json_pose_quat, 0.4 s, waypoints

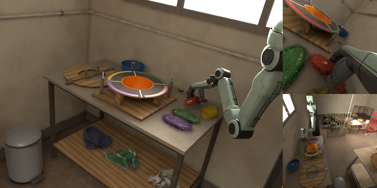R 484 -258 51, 1 0 -100, 98 -17 1, 42, tips 20 27 148, 27 87 150, 5 88 149, -16 84 146. Base. Camera -39 1146 777, 49 -75 -45, -79 -60 13
{"arm": {"position": [0.484, -0.258, 0.051], "rotation": [0.003, 0.766, 0.643, 0.006], "gripper": 0.042, "thumb": [0.020, 0.027, 0.148], "index": [0.027, 0.087, 0.150], "middle": [0.005, 0.088, 0.149], "ring": [-0.016, 0.084, 0.146]}, "base": [0.000, 0.000, 0.000]}

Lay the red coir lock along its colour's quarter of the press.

{"arm": {"position": [0.513, -0.229, 0.137], "rotation": [0.001, 0.752, 0.659, 0.003], "thumb": [0.020, 0.026, 0.148], "index": [0.027, 0.088, 0.149], "ring": [-0.016, 0.083, 0.146]}}
